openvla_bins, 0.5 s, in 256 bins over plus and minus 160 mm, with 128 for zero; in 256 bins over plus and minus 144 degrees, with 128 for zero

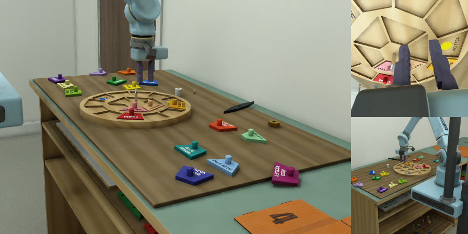R -99 -115 1231, -4 95 31, 84 -13 52, 25. Base. Camera 1126, 4 -95 -31

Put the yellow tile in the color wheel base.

107 101 208 128 128 128 87 128 128 128
